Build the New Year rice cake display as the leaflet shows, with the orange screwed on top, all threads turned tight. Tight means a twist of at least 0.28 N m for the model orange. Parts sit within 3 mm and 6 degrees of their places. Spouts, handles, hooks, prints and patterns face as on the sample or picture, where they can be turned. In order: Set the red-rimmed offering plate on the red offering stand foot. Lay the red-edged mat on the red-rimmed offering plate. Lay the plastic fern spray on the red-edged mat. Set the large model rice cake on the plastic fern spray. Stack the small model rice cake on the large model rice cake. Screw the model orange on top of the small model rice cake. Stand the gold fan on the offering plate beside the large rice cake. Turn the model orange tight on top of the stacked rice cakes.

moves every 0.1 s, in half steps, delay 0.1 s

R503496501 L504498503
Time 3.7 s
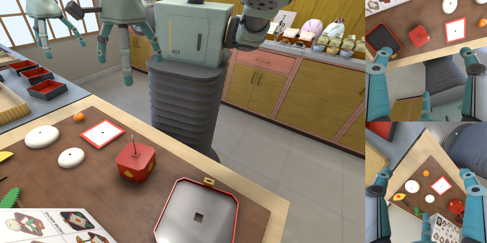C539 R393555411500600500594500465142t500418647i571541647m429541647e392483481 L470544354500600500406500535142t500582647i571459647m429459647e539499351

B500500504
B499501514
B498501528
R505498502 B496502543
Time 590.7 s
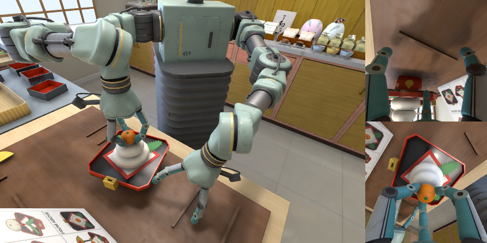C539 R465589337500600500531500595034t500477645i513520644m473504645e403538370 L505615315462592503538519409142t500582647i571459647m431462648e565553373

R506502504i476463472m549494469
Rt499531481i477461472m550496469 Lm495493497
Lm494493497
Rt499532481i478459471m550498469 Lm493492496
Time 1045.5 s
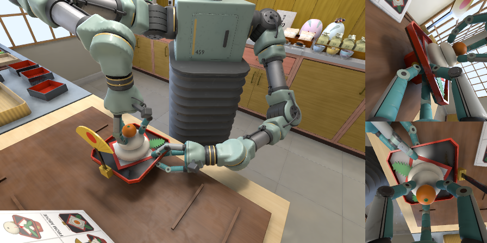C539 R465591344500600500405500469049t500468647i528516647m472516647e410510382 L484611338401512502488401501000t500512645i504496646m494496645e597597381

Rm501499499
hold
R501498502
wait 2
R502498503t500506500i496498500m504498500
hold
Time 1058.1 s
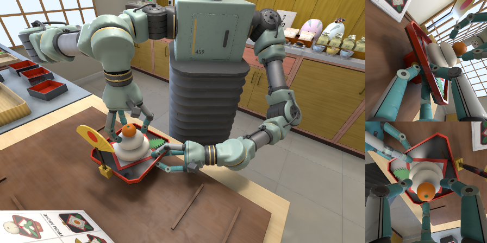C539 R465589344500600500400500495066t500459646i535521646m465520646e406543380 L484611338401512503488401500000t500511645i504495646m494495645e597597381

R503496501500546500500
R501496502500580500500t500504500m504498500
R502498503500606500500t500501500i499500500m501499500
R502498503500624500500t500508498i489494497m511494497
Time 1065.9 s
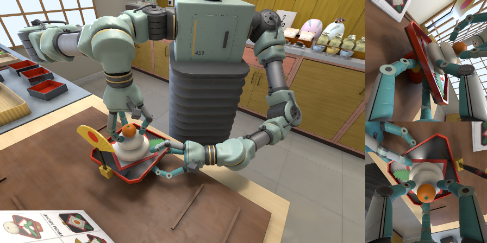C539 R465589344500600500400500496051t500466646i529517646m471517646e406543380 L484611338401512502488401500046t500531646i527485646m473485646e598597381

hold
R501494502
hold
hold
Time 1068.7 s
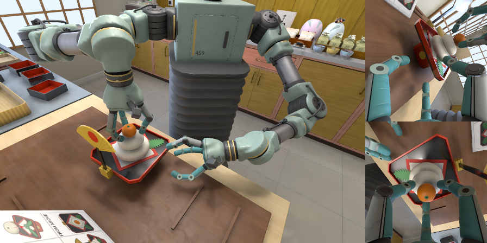C539 R466589344500600500400500496051t500466646i530517646m471517646e407542380 L499610338405532506469405506078t500547646i541477646m459476646e612584376

L500480500488516448500
L498482501489516450500
L496482500491518449500
L494484502491518449500
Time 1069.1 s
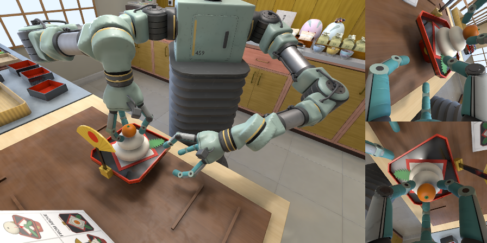C539 R465589344500600500400500496051t500466646i530517646m471517646e407542380 L499608337418557510445418516078t500547646i541477646m459476646e608565366

L489482502492520450500
L488484503493520452500
L488486503495520458500
L489488505498516463500
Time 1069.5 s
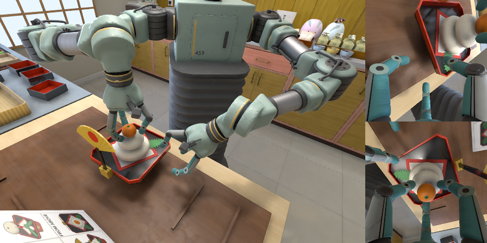C539 R465589344500600500400500496051t500466646i530517646m471517646e407542380 L498606337439578514427437526078t500547646i541477646m459476646e597548360

L492492505499512472500
L493492504500508481500
L498496504498506489500
hold
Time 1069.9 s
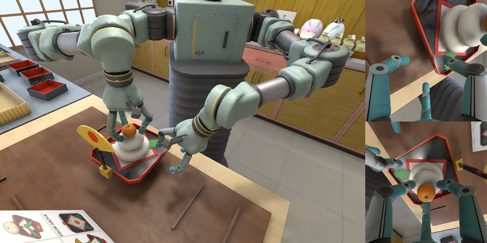C539 R465589344500600500400500496051t500466646i530517646m471517646e407542380 L497606338455587518419451533078t500547646i541477646m459476646e586540358

hold
hold
Rt500505500i497498500m504498500 L502504506
L503512508
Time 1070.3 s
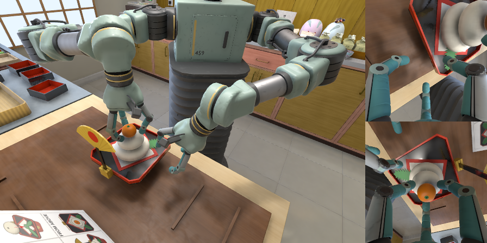C539 R466589344500600500400500496051t500467646i529517646m471517646e407542380 L497605338457588518419453535078t500547646i541477646m459476646e584539358

Rt500505500i497498500 L503512508
Rt500505500i497498500m503498500
Rt500505500i497498500m503498500
Rt500505500i497498500m504498500 L502500503
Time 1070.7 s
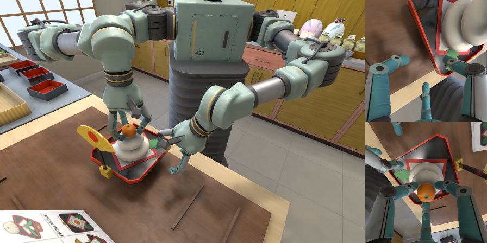C539 R465589344500600500400500496041t500473646i526515646m475515646e407542380 L497607338457588518419453535078t500547646i541477646m459476646e585540358

Rt500499500i497498500m499500500 L503508505
Rt500499500i497498501 L504516507
R503500501t500502499i500501500m501499499 L504522507500498500500
R504504502t500515495i485492493m517490493 L503522505
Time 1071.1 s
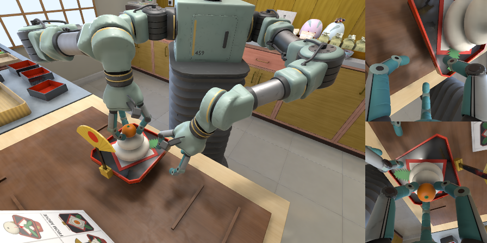C539 R465589344500600500400500496039t500474647i523513647m474515647e407542380 L497609339457588518419453535078t500547646i541477646m459476646e585541358

R504508502t500524489i474485485m529484485 L503518505
R502508503t500525487i471483481m532482481 L502512503
R501510502t500527485i468481478m534480477 L501506502
R501512502t500529483i465479474m537478473 L501504497
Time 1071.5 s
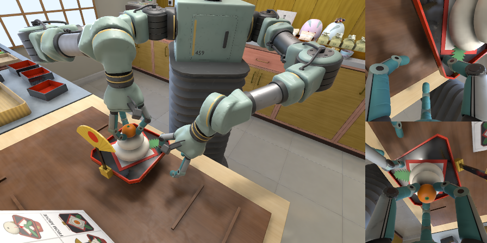C539 R466589344500600499400500496033t500478645i521513645m477514646e407543380 L497612339457588518418453534078t500547646i541477646m459476646e585543358

R501514502t500532480i462478470m540476469 L501502494500502500500
R501516502 L500500493
Rt500531481m540477470 L500500488
L499500487
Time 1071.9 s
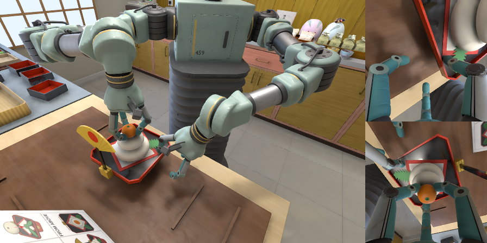C539 R466590344500600499400500496032t500479645i521513645m477514645e407543380 L497613338457588518419453535079t500548646i541477646m459476646e584544358

L497500485500502500500
L497498485
R500514504 L497498485
L497498485500502500500
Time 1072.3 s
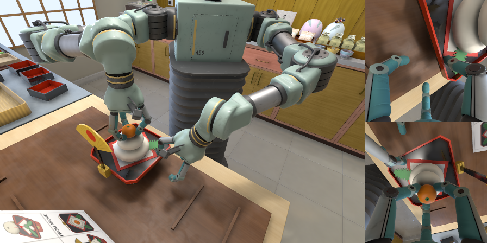C539 R466590343500600499400500496032t500479645i521513645m477514645e407543380 L497613336457588519419453536079t500548646i541477646m459476646e582545358

R500514504 L497500485
L496500486
L494500487499502498500
L491498487
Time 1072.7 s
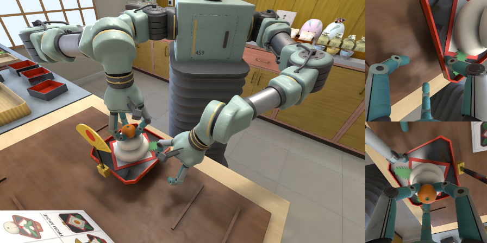C539 R466590343500600499400500496032t500479645i521513645m477514645e407543380 L496613334457588519420453536079t500548646i541477646m459476646e580545358

L492498484t500499501
L492500484500500500500
hold
L497500495
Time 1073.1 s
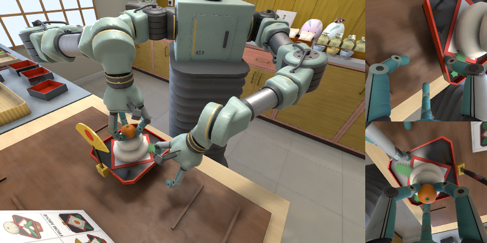C539 R466590343500600499400500496032t500479645i521513645m478514645e407543380 L495613331457588520420453538078t500547647i541477646m459476646e577545358

hold
hold
hold
hold
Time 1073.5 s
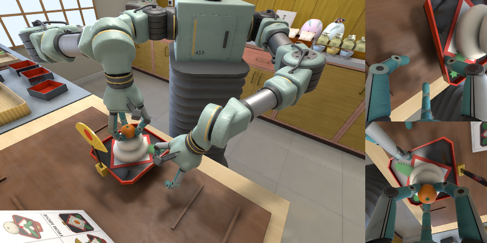C539 R465590343500600499400500496032t500479645i521513645m478514645e407543380 L494613331457588520420452538078t500547647i541477646m459476646e576545358

Lt500500499
hold
L503500501499500498500
R503516505 L503500501499502498500
R503518505
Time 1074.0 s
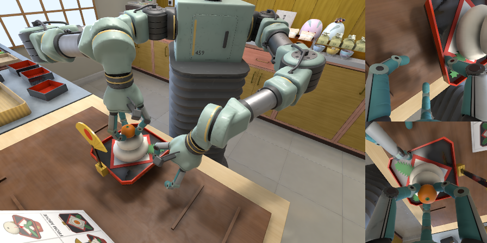C539 R465590343500600499400500496032t500479645i521513645m478514645e407543380 L494613331457588520420453537078t500547646i541477646m459476646e576545358

R503520505 L500498500
L498498497
L497498495t500499501
L493500493500502500500
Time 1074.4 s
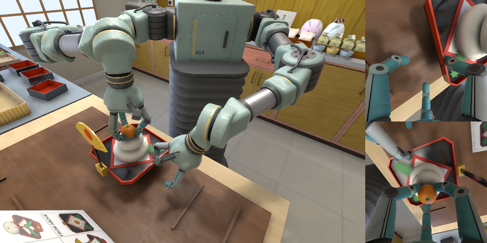C539 R466590343500600499400500496032t500479645i521513645m478514645e407543380 L494613331458588520420453538079t500548646i541477646m459476646e576545358

L492500491t500500501
L491500489
L490500488
L490500488500500500500t500501500
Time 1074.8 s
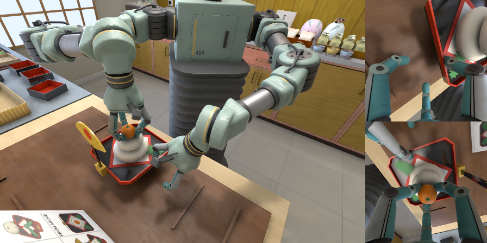C539 R466590343500600499400500496032t500479644i521513645m478515645e407543380 L493613329458588521421453539078t500546647i541477646m459476646e573546359

L491500489
L493500493t500501500
L496500493
hold
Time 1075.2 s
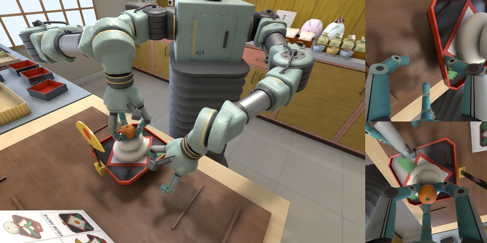C539 R465590343500600499400500496032t500479644i521513645m478515645e407543380 L492613327458588521421453540078t500547647i541477646m459476646e570546359

hold
hold
hold
hold
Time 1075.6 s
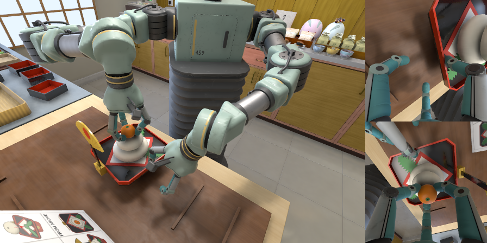C539 R465590343500600499400500496032t500479644i521513645m478515645e407543380 L492613327458588521421453540079t500548647i541477646m459476646e569546359

hold
hold
hold
hold
Rt500529483i464478474m538477473
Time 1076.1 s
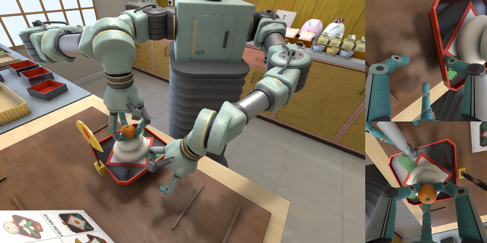C539 R466590343500600499400500496032t500479644i521513645m478515645e407543380 L492613327458588521421453540079t500548647i541477646m459476646e569546359

R502516506t500515493i480488490m520487490 L499498503501502497500
R500512504t500499500i499500500m501500500 L499494506
R500506504t500498500i501500500m499500500 L499492506
R499502503t500497500i501501500m498501500 L499490506500500500500
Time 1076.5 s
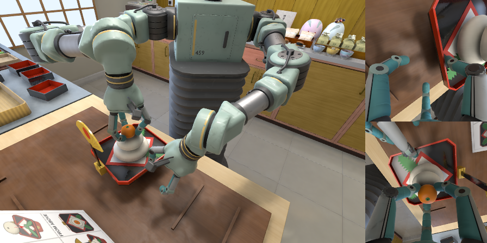C539 R466590343500600499400500496035t500478645i523514645m477516645e407543380 L491612327458588521421453540078t500547647i541477646m459476646e568546359

R499492503t500497500i502501500m498501500 L499484506
R499482503t500491501i506503501m494503501 L502478506t500501500
R500482504t500491501i506503501m493503501 L503474505
R502486503t500493501m496501501 L505472504
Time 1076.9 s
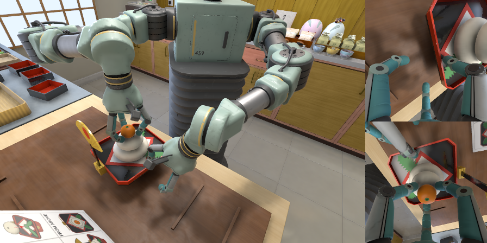C539 R465590343500600500400500496045t500471645i527515646m473517645e407543380 L491610327458588521421453540079t500548647i541477646m459476646e569545359

Rt500496501 L507472500
L508474497
L508478497
L509484499
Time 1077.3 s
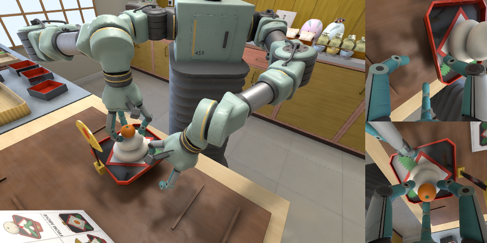C539 R465589343500600500400500496053t500466646i529517646m470518646e407542380 L492607327458588521421453540079t500548647i541477646m459476646e570542359

Rt500499500
hold
L502496503
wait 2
R501498502500518500500t500502500i498499500m502498500
